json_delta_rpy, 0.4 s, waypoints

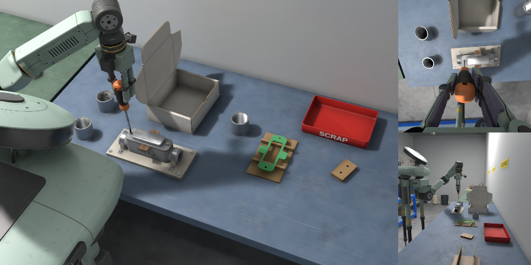R 574 61 240, 0 0 -100, -8 -100 0, 31. Base. Camera -346 -634 1249, 61 31 -72, 41 -91 -5

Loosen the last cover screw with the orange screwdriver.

{"arm": {"position": {"x": 0.0, "y": 3.8, "z": -0.2}, "rotation": {"roll": 0.0, "pitch": -0.1, "yaw": -53.2}, "grip": 0.00}, "base": {"forward": -0.2, "left": -0.2, "turn_left": 0.0}}
